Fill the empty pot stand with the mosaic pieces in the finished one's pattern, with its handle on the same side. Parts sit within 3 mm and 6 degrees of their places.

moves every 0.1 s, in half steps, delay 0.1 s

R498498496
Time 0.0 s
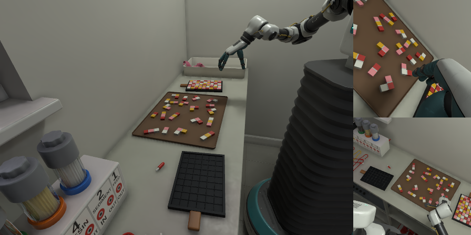C532 R569579493500600500400500504096t515488623i521606624m504606625r487607622l472604602e665547524

R498504496e500500504
R498520496e500510506
R498536496e498516512
R496542496e496504522
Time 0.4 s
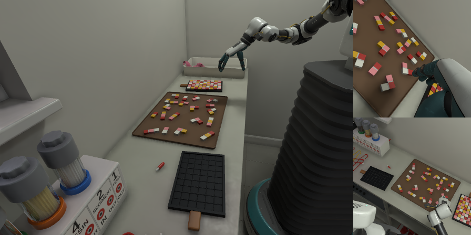C532 R569582493500600500400500504096t515488623i521606624m504606625r487607622l472604602e666548524

R496534496e492476534
R496518496e492452534
Re494458522
R498494494
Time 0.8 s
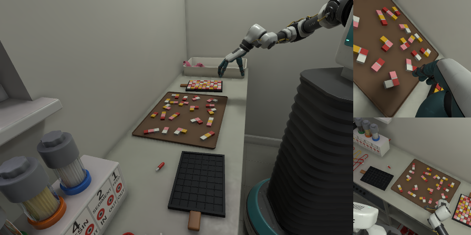C532 R568588493500600500400500504096t515488623i521606624m504606625r487607622l472604602e665546530

hold
hold
hold
E496500
E476500
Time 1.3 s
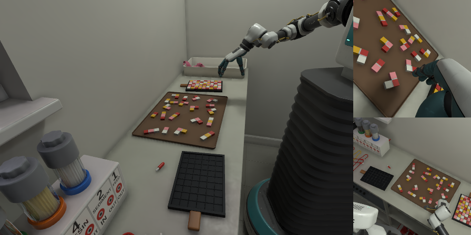C532 R569588493500600500400500504096t515488623i521606624m504606625r487607622l472604602e665543531

E446501
E418502
E407502
E417502
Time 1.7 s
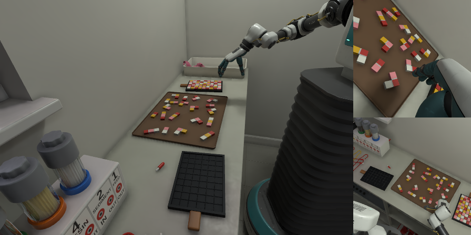C532 R569588493500600500400500504096t515488623i521606624m504606625r487607622l472604602e665543530

E446501
hold
hold
hold
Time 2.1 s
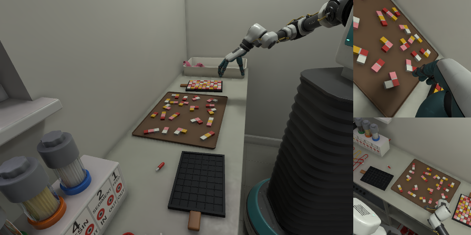C532 R569588493500600500400500504096t515488623i521606624m504606625r487607622l472604602e665543530

hold
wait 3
Ri499500500m500493500r500499500
Ri497500500m500467494r500480501l501492504
Ri495500500m501445473r501448487l503463506
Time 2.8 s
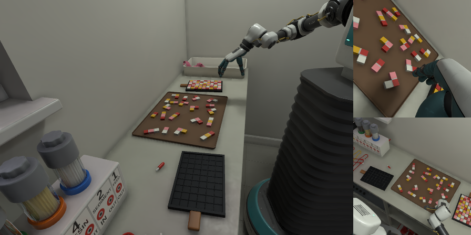C532 R569588493500600500400500504096t515488623i521606624m504602625r487605622l472604602e665543530

Ri495500500m502449457r502437457l507439486
Rm502472461r502458447l506447460
Rr502486461l505473456
Rm500497492r501499487l501496474
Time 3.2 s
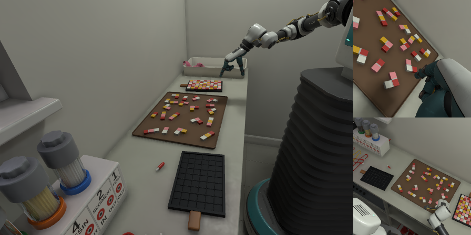C532 R569588493500600500400500504072t515488623i515605624m506544582r489540576l479539579e665543530

Rm500500494r500500498l500500491
Rr500500498
Rl500500498
R496500500501502502500t500510502i500484502r500501497l500501497e502532487
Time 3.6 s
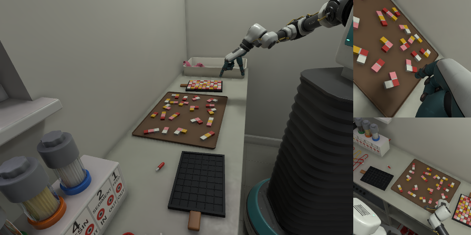C532 R569588493500600500400500504072t515488623i515605624m506544574r490540568l479538563e665543530

R490504503t500512502i500483502e502600458
R485508492t500513501i500485501e491654416
R483510482t500510500i500496500e478644408
R483510482t500509500i500497500
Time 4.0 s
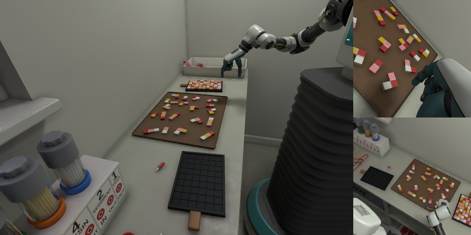C532 R567589493499600500400499505050t515501625i515588626m506544574r490540566l479539560e665560522

R481512485t500503500i500496500
R473518483502502499500t500503500
R463528477500504500500
R456532474500504500500
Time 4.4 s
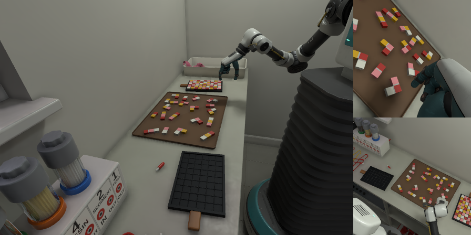C532 R562593490499600500400499506042t515507625i515584626m506544574r490540566l479539560e658580504

R445540470500504500500t500502500
R435546464501504502500t500499500i500499500
R429552461503506501500t500506500i500492500m500500499r500500499l500500498
R431552460503506501500t500499500i500499500m501500500r500499500l500500499
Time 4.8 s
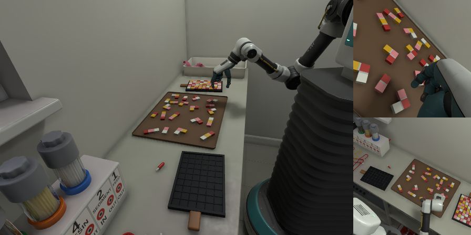C532 R551602484499600499400499509041t515508625i515583626m506544574r490540566l479539560e645593479

R437546463t500508499i500493499m500500499r500500499l500500499
R450536470501504502500t500499500i500505500m500500501r500500501l501500501
R465524482i500504500
R480514488t500497500
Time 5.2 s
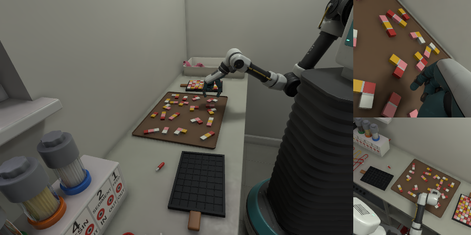C532 R539611477499600500401499512035t515512625i515580626m506544574r490540566l479539559e635594461

R492504493501502502500
R498500496
hold
hold
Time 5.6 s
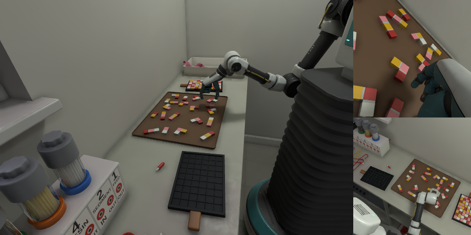C532 R537612477499600501401499513039t515510625i515583626m506544575r490540566l479539560e633594458

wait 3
R503494496
hold
R503494496
hold
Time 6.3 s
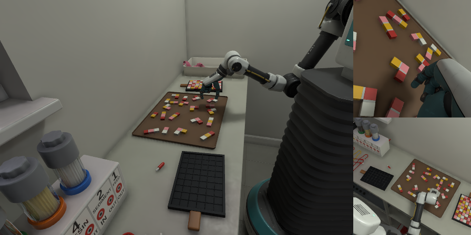C532 R537612476499600500401499513039t515510625i515583626m506544575r490540566l479539560e633594458

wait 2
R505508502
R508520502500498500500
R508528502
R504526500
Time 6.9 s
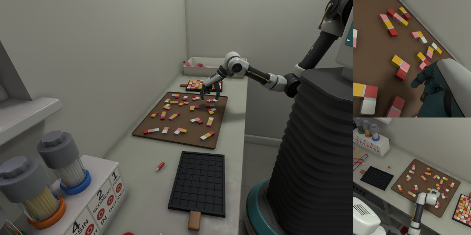C532 R538614477499600500401499512039t515510625i515583626m506544575r490540566l479539560e635594459

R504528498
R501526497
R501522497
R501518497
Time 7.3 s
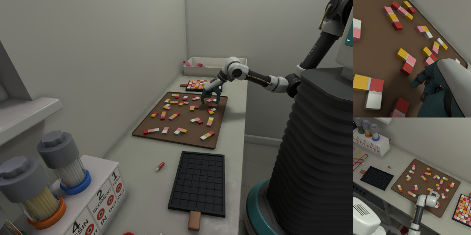C532 R538620477499600500401499512039t515510625i515583626m506544575r490540566l479539560e637595459

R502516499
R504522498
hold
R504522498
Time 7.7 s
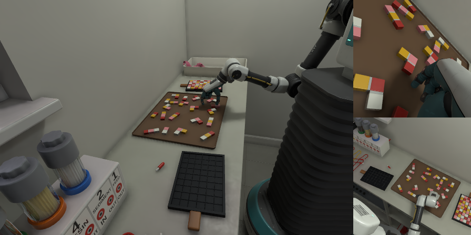C532 R538621477499600500401499512040t515509624i515583626m506544575r490540566l479539560e637595459

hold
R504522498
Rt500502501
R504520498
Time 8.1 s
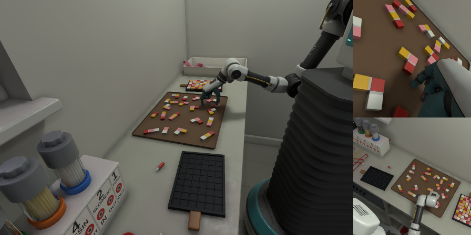C532 R538621477500600500401500512040t515509624i515583626m506544575r490540566l479539560e636595459

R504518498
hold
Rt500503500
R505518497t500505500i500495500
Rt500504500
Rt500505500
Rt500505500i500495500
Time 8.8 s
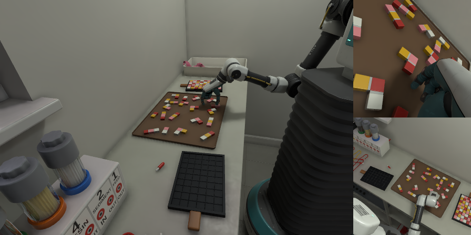C532 R538621477500600500401500512038t515509624i515580626m506544575r490540566l479539560e636595459

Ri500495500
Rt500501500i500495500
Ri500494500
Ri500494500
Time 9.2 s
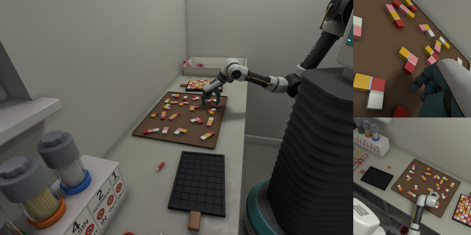C532 R538621477500600500401500512035t515510624i515575626m506544575r490540566l479539560e636595459

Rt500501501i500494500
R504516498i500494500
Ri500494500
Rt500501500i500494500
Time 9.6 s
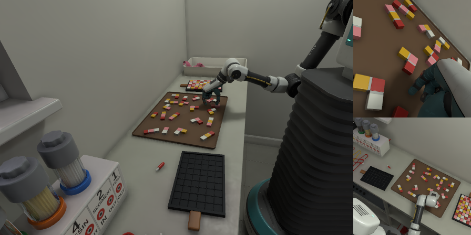C532 R538621477500600500401500512032t515509624i515568626m506544575r490540566l479539560e636595459

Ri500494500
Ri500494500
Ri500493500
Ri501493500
